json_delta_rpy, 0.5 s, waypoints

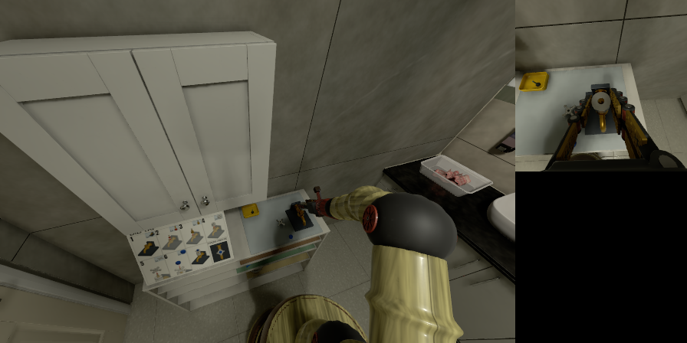R 599 -79 168, 60 17 -78, 25 -97 -1, 38. Camera 58 189 965, 71 -1 -70, -2 -100 0

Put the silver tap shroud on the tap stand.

{"arm": {"position": {"x": -2.0, "y": 0.1, "z": -36.0}, "rotation": {"roll": -0.2, "pitch": -0.1, "yaw": 0.2}, "grip": 0.24}}
